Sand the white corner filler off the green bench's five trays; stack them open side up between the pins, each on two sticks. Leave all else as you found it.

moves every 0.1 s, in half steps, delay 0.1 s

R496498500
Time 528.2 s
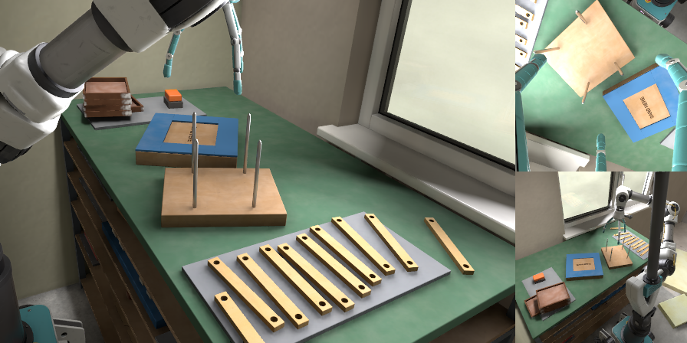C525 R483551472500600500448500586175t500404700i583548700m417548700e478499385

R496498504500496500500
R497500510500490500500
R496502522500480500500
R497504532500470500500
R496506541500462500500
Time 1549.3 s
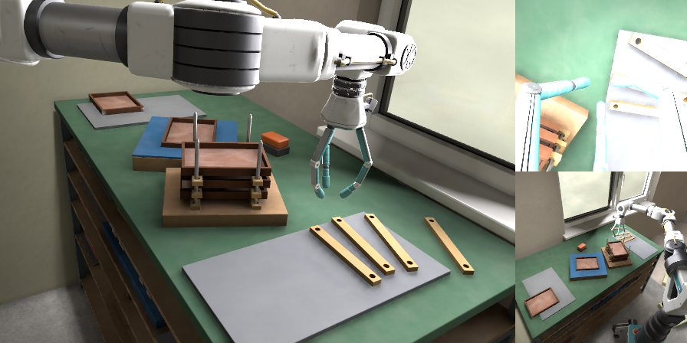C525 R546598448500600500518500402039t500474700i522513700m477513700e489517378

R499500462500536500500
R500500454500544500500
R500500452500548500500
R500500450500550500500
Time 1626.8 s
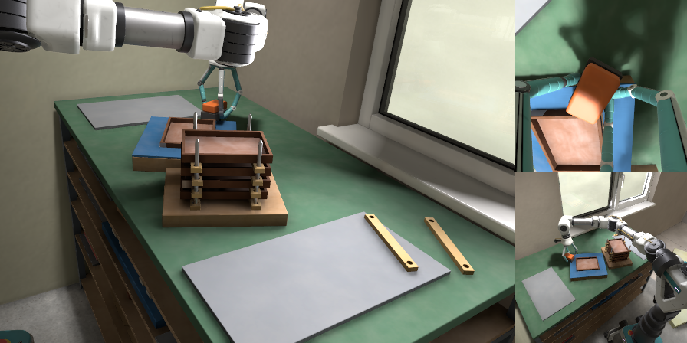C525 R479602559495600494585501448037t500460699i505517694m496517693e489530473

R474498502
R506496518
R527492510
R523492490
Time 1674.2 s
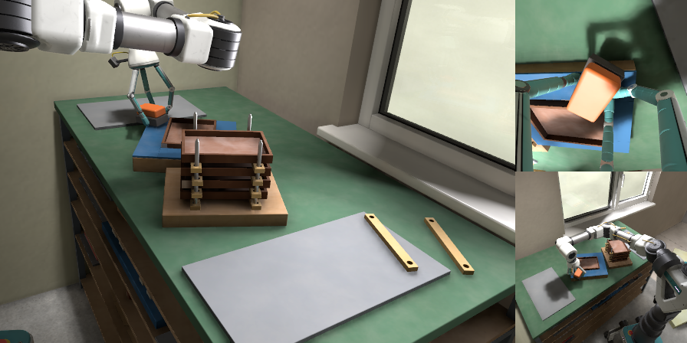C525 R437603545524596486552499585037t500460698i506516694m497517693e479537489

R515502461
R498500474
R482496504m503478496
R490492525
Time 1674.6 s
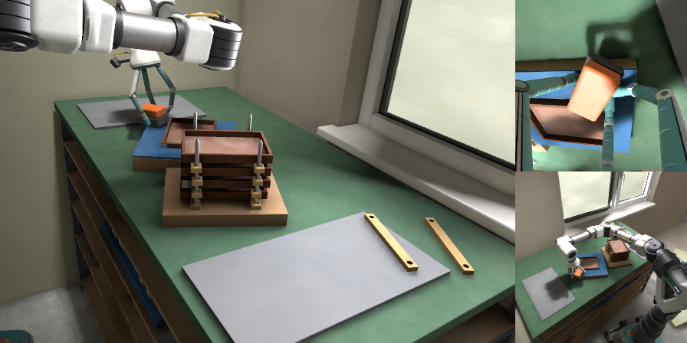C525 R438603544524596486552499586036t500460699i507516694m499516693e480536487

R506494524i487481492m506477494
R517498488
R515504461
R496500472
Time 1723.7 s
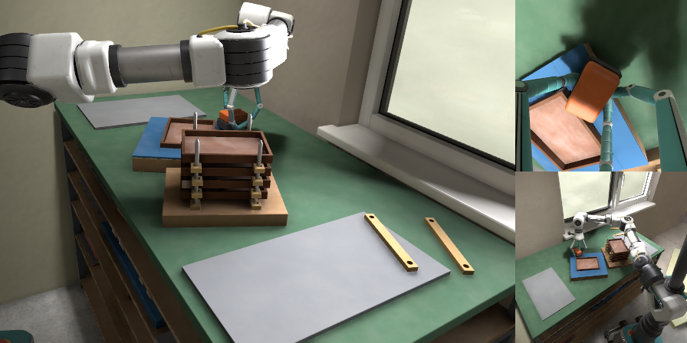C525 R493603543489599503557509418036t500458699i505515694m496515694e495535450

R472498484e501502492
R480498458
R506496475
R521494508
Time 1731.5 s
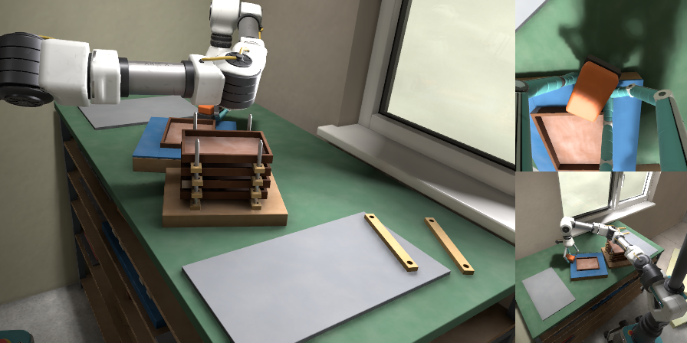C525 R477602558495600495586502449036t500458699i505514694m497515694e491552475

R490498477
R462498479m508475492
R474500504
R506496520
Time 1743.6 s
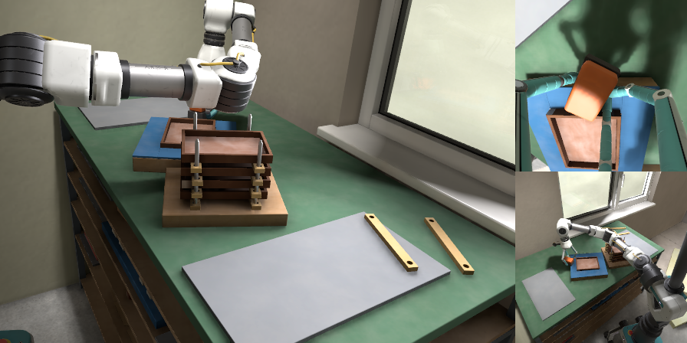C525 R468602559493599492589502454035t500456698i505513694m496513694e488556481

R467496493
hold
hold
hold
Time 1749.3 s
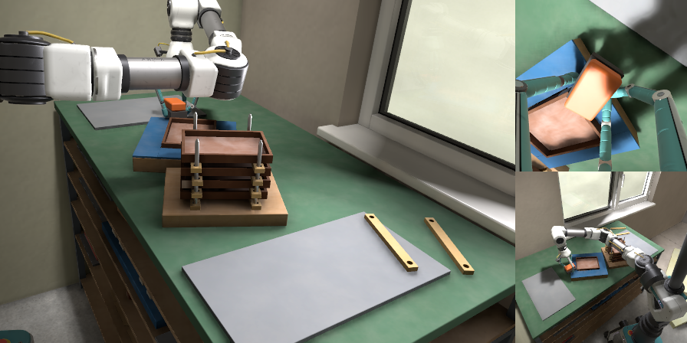C525 R452602558502599484584507554035t500457698i504514695m496513694e484552490

R467490509
R473492486
R510498475
R536504481
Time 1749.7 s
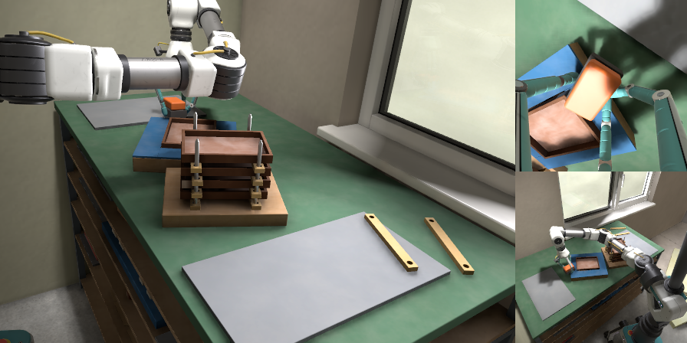C525 R450602560502599484584508554035t500457698i504513694m496513694e483553492

R521500508t499536492i493483494
R488496521
R467490509
R473492486
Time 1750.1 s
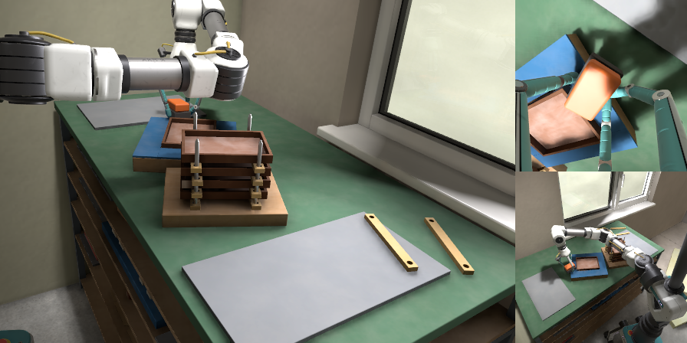C525 R453603560501599484584508554035t500457698i504513694m496513694e484553491

R508498475
R536504481
R521502508
R488496521
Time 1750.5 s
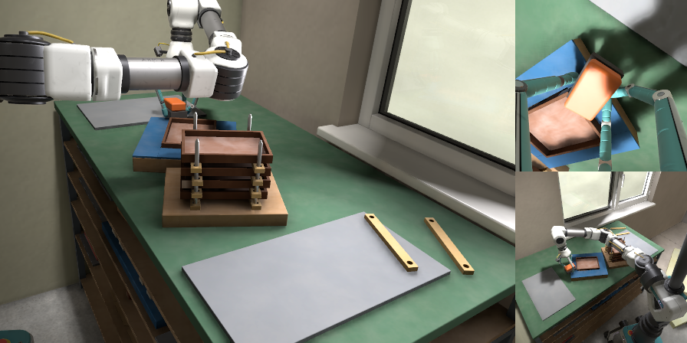C525 R452602558502599484584507554035t500457698i505513694m496513694e484553490

R467490509t499536492m511473490
R473492486
R508498473
R536502481
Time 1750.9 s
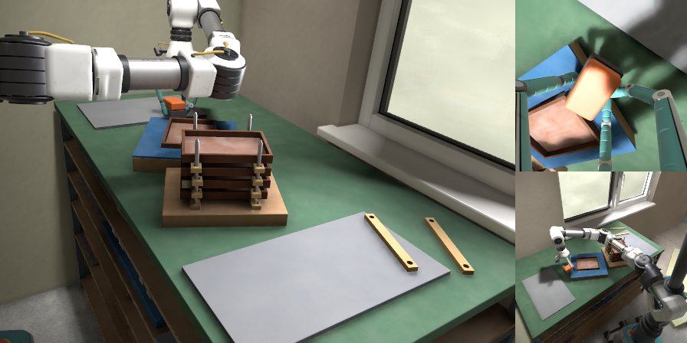C525 R450602560502599484584508554035t500457698i505513694m496513694e483553492

R521500508
R488496523
R469490509
R473492486
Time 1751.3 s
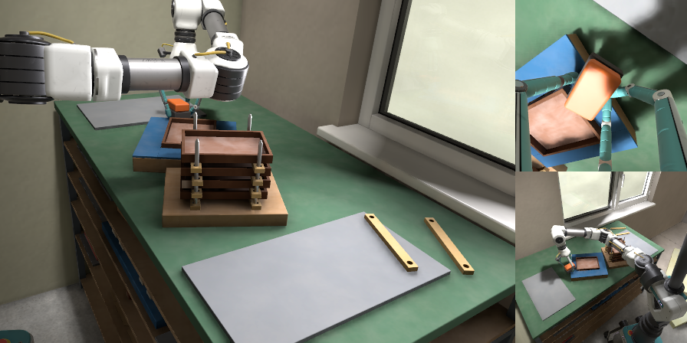C525 R453603560501599484584508554035t500457698i505513694m496513694e484553491

R508498473
R536504481
R521500508
R488496521
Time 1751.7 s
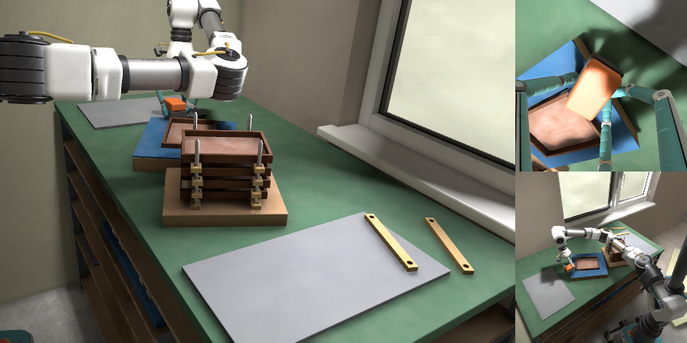C525 R452602558501599484584507554035t500457698i505513694m496513694e484553490

R467490509
R473492486
R510498475t499536492i493482494m511474490
R536502481
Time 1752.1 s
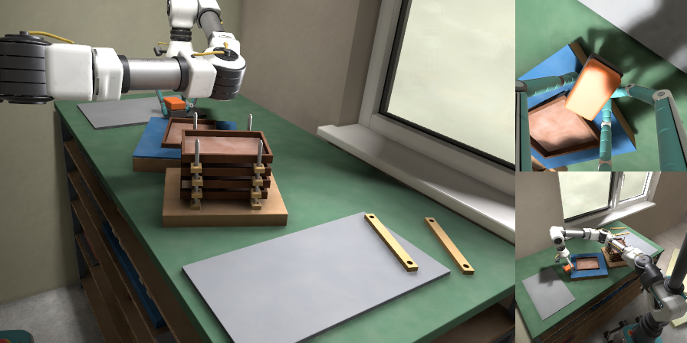C525 R450602560502599484584508554035t500457698i505513694m496513694e483554492

R521500508
R488496521
R467492509
R473492486
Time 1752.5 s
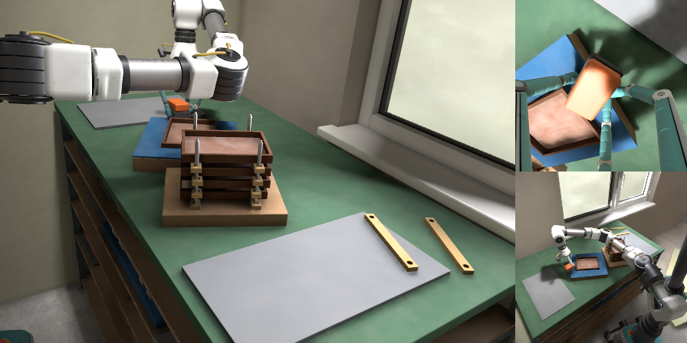C525 R453603560501599484584508554035t500457698i505513694m496513694e483553491

R508498475
R536502481
R521500508e498494504
R488496521
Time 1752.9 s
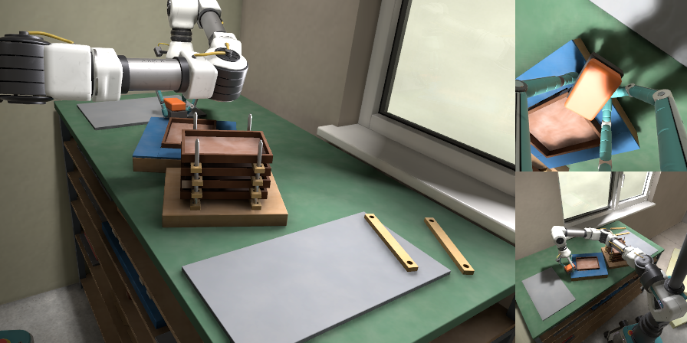C525 R452602558501599484584507554035t500457698i505513694m496513694e484553490

R469490509
R473492486
R508498475
R536502481
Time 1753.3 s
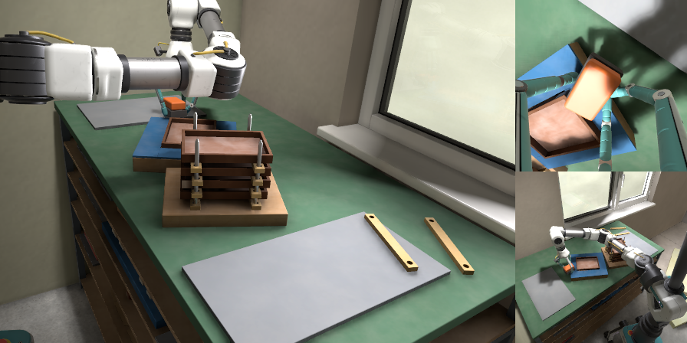C525 R450602560502599484584508554035t500457698i505513694m496513694e483553492

R521500508
R488496521
R467492509
R473492486
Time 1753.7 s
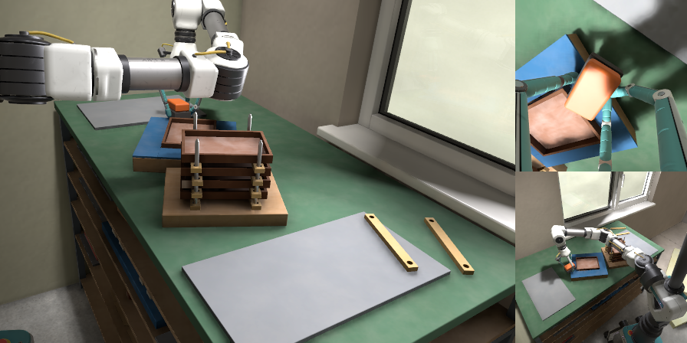C525 R453603560501599484584508554035t500457698i505513694m496513694e484553491

R508498475
R536502481
R521500508
R488496521
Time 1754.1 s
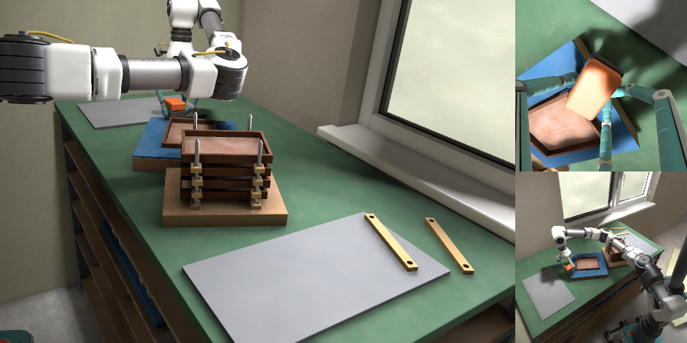C525 R452602558501599484584507554035t500457698i505513694m496513694e484553490

R469490509
R473492486t499536492i493481494
R506498475
R535504485
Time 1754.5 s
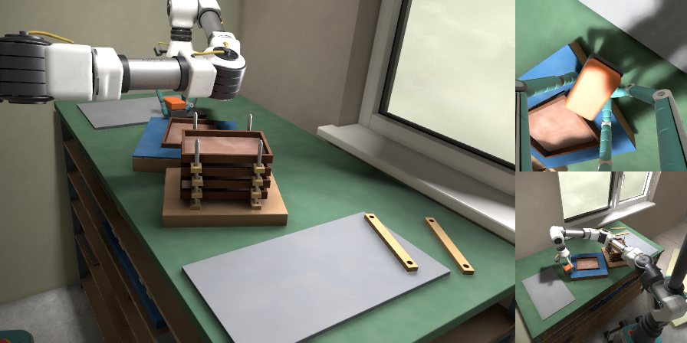C525 R450602560502599484584508554035t500456698i505513694m496513694e483553492

R539502531510508505500
R528496566517514509500
R512490567519514508500
R500492542
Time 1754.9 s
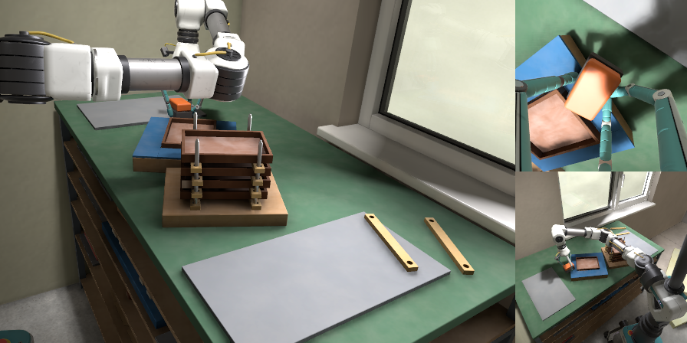C525 R455603563499599488585507552035t500456698i505513694m496513694e484553490

hold
hold
hold
hold
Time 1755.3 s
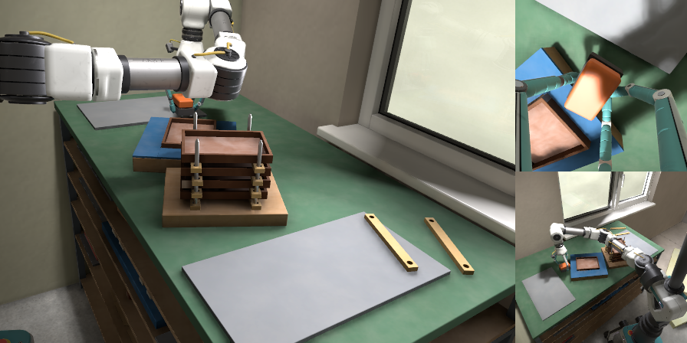C525 R456602569496600493587507549035t500456698i505513694m496513694e483553491

R479496472494486497500
R461496449487474491500
R458496437487474491500
R473496442
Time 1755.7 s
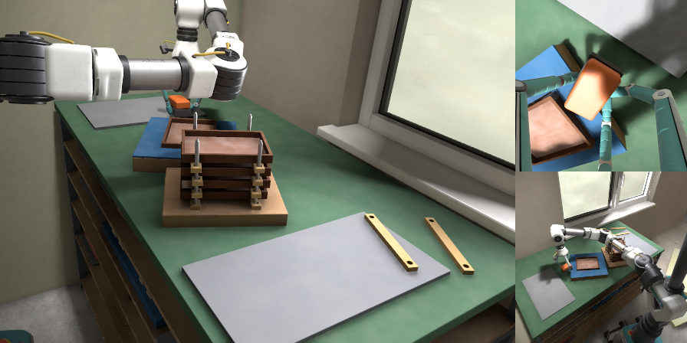C525 R452602564500599489583506556035t500456698i505513694m496513694e483553491

R510500459496494498500
R536502479
R521500506
R490496519t499536492i493480493m510475491
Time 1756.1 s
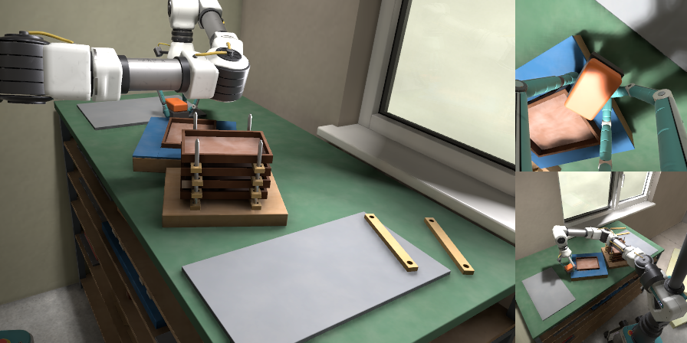C525 R453603559502599487580506559035t500456698i505513694m497513694e485553488

R468492507
R471492487
R508498475500500500500
R537502483
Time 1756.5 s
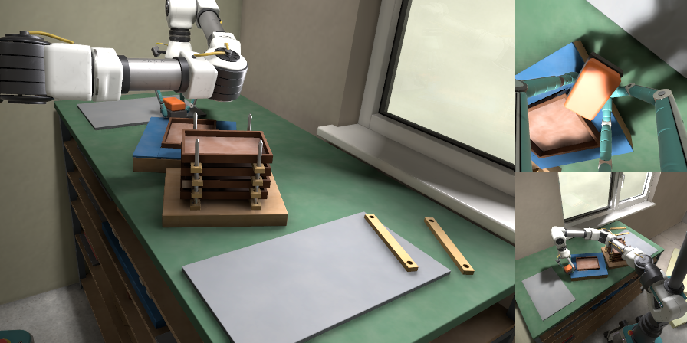C525 R450602559502599486580507559035t500456698i506513694m497513694e484554491

R521500506
R490496519e486500525
R468490507
R473492488
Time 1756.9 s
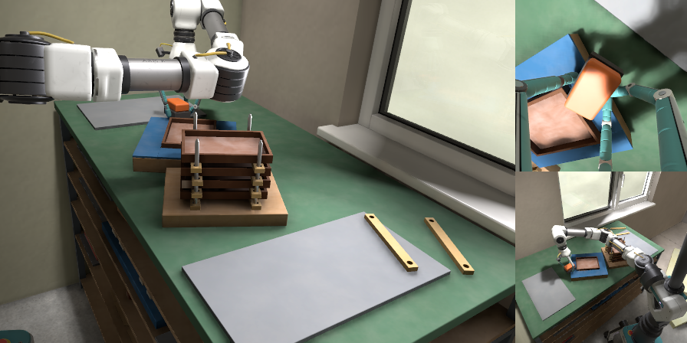C525 R453603560502599486580507559035t500456698i506513694m497513693e484553489

R510498477
R539502482
R521500506
R488496519
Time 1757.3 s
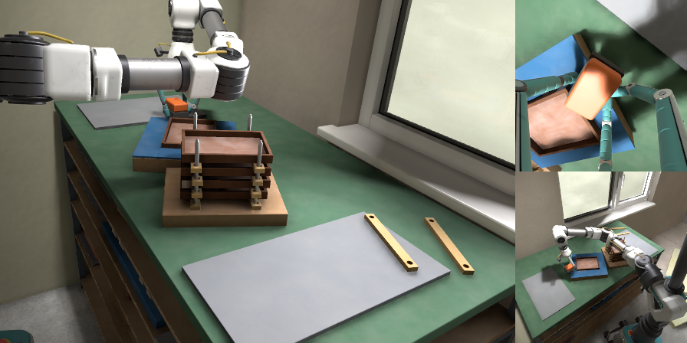C525 R454603559502599486580507559035t500456698i506513694m497513693e485552488

R466492507
R473492486
R508498475t499536492i491480493m508475492
R537502483
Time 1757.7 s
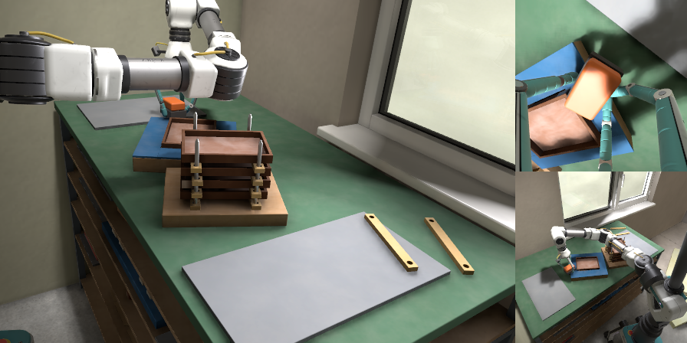C525 R450602559502599486580507559035t500456698i506513694m497513693e484553491

R521500506
R490496519
R468492507
R471492489
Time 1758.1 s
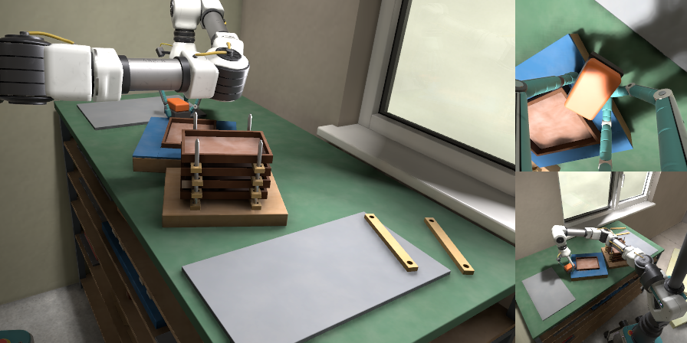C525 R453602560502599486580507559035t500456698i506513694m497513693e484553489

R504498478
R535502485502502500500
R537502531507514505500
R528496568511524507500
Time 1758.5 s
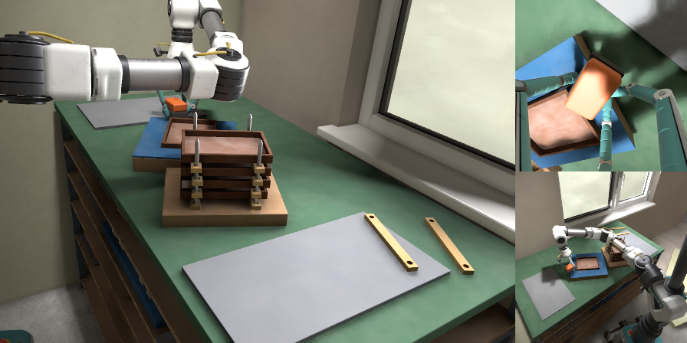C525 R453603559502599487581507559035t500456698i506513694m497513693e485553489

R512492569513524507500
hold
R499494514
hold
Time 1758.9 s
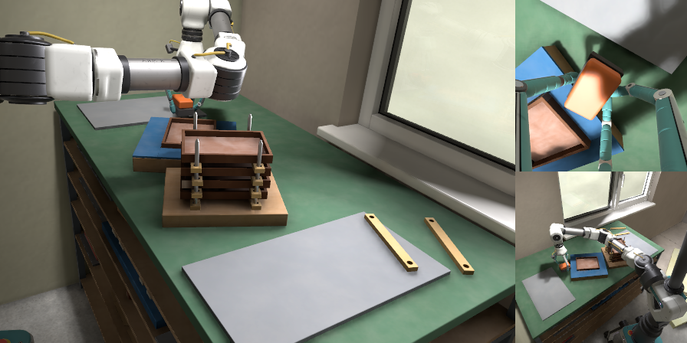C525 R456603568497600492587507549035t500456698i506513694m497513693e483553492

hold
hold
R478496474494486497500
R461496449487474491500
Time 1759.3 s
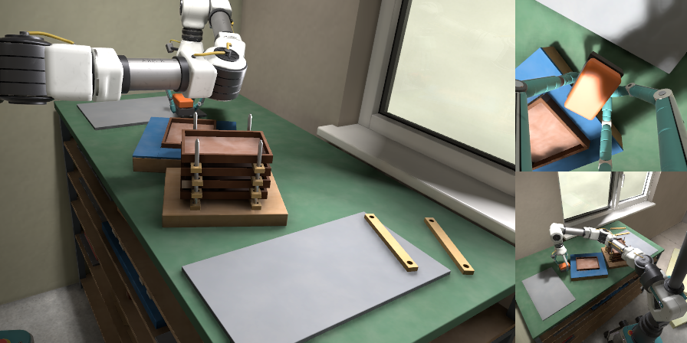C525 R456602569497600492587507549035t500456698i506513694m497513693e483553492

R456494438487474491500
R473494440490484495500
R510500457
R538504478498498500500
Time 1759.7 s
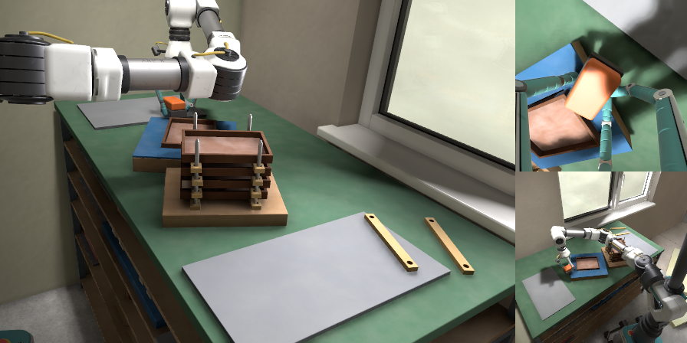C525 R451602559503599486580506559035t500456698i506513694m497513693e483554491

R521500506
R488496519
R466492507
R473492488
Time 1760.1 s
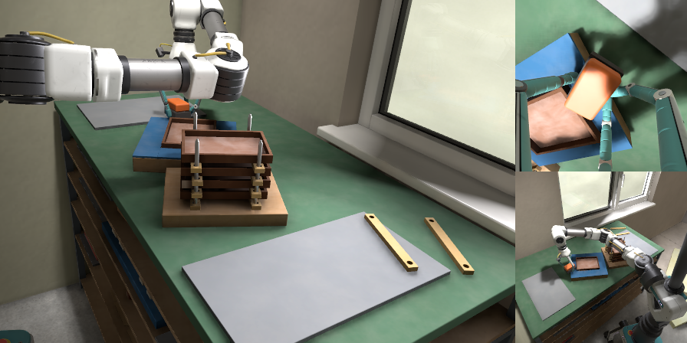C525 R453603560502599485580507559035t500456698i506513694m497513693e484553490

R508498475
R537502485502502502500
R539500533507514505500
R526496570511524507500e486498523
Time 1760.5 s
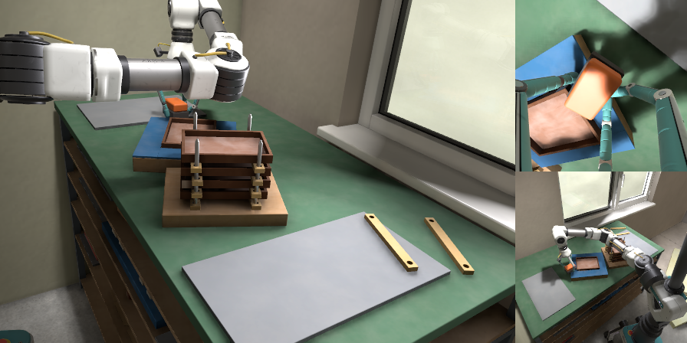C525 R454603559502599486581507559035t500456698i506513694m497513693e485553489

R508492570513522507500i491479493m507475492
R498494544508514503500
hold
hold
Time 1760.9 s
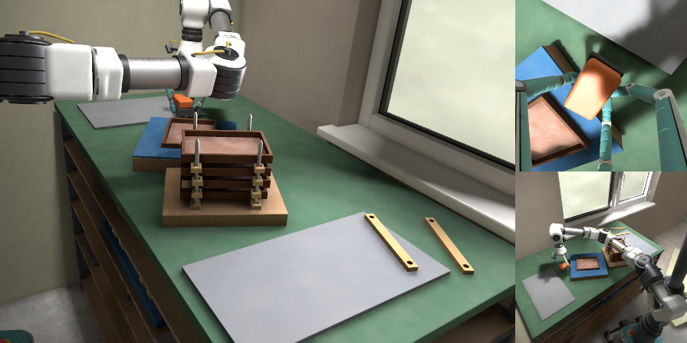C525 R456602569497600491586507550035t500456698i506513694m497513693e483553492

hold
R498496498
R495488490500496500500
R488476477502490500500
R474468456502482498500
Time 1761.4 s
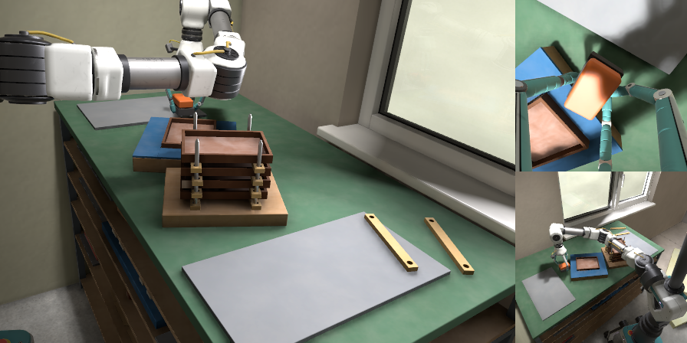C525 R456602569497600492586507550035t500456698i506513694m497513693e483553492

R456466432502470498500
R442472411502460496500
R433482400502454496500
R430490392502452496500
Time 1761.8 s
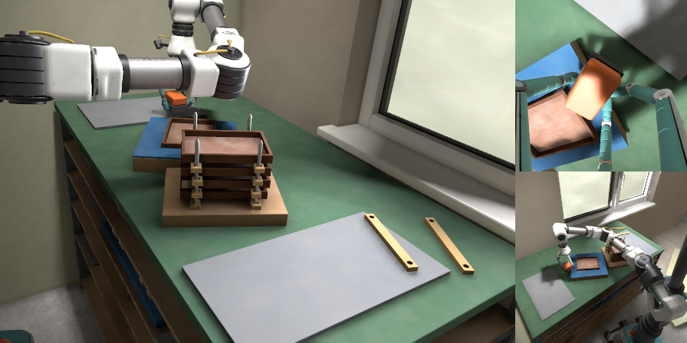C525 R450598560500600493578505562035t500456698i506513694m497513693e485551487

R428496390502450496500
R434502391500450498500
R447512396500452498500
R466522413500460498500
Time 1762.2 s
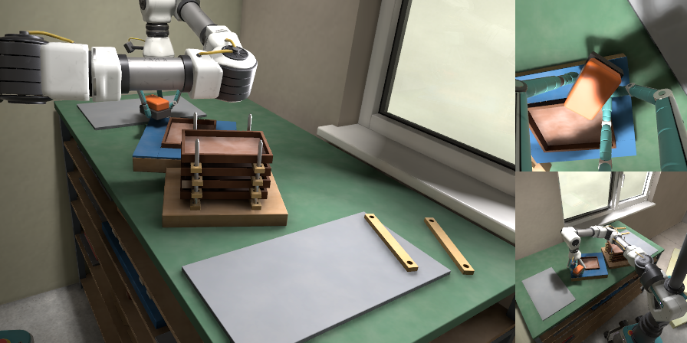C525 R439597543505600495558501582034t500456698i506513694m497513693e489550480

R486528433500470498500
R498524456500480500500
R502516476
hold
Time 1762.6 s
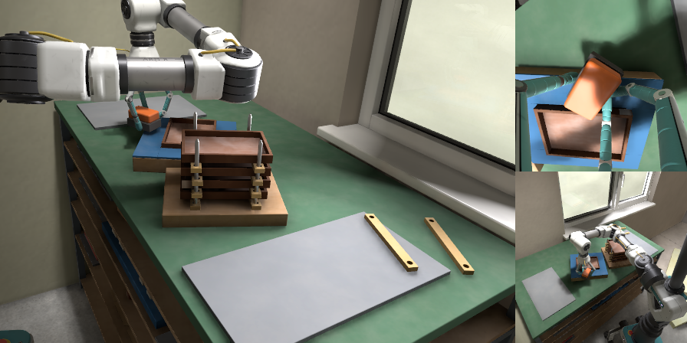C525 R436601531507600497541500591034t500456698i506513694m497513693e492548472

hold
hold
hold
R497496532497506494500m506476493
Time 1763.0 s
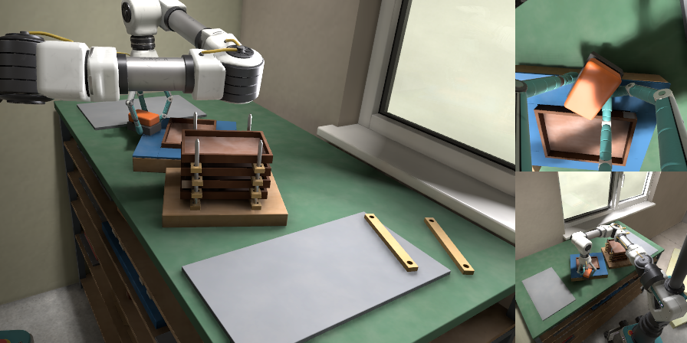C525 R436603530506600497539500592034t500456698i506513694m497513693e492548470

R494494567495510488500
R488496595495514484500
R491496597495516484500e451526607
R511494575497512488500
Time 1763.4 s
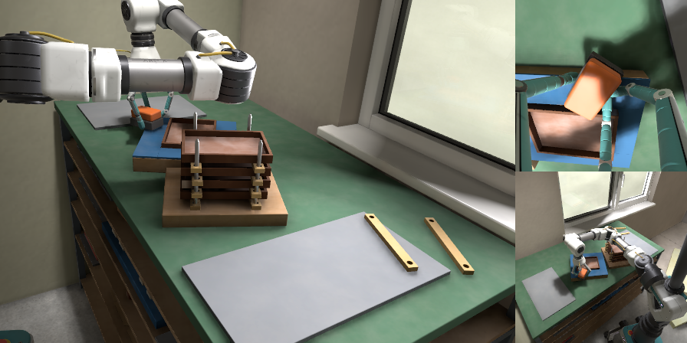C525 R436603540512599494544501590035t500456698i506513694m497513693e488552481

R532494539
R534498479
R518502432
R490500459i488479492m504476494
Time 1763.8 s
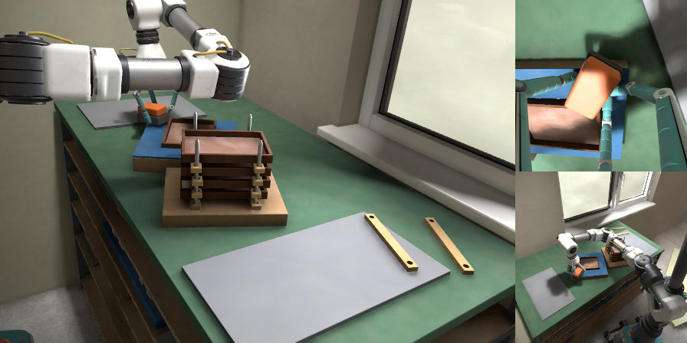C525 R439602545515599492548500588034t500456699i508512694m499512693e485553488

R473496516
R484492550
R510494541
R524496478
